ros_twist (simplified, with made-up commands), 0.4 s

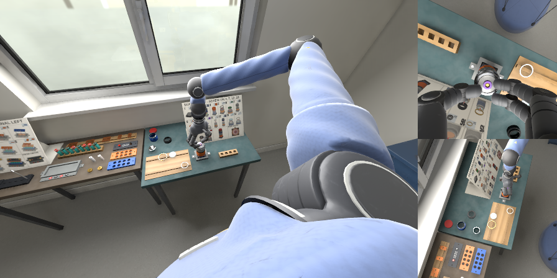R 627 -334 114, 0 2 -100, 0 100 2, 18, tips 0 -21 159, 15 20 161, -15 18 160. Head -35 46. Camera 122 -53 758, 57 -39 -72, -57 -82 0

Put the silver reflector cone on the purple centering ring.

twist: {linear: {x: 0.008, y: 0.009, z: 0.034}, angular: {x: 0.00, y: 0.00, z: 0.01}}
gripper: {position: 0.038}
thumb: {thumb_x: 0.000, thumb_y: -0.027, thumb_z: 0.000}
index: {index_x: 0.000, index_y: 0.030, index_z: 0.000}
middle: {middle_x: 0.000, middle_y: 0.031, middle_z: 0.001}
head: {pan: 0.00, tilt: 0.00}
